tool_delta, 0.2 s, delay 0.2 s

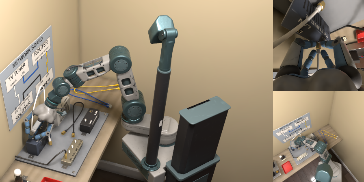R -387 1193 1197, -48 81 -33, -7 -41 -91, 27, tips 0 -23 157, 23 0 157, 0 23 157, -23 0 157. Base. Camera 1312, 4 61 79, 100 -7 0

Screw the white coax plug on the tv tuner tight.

R500497501491507486501t500499500i500500500m500500500r500500500 B500500500
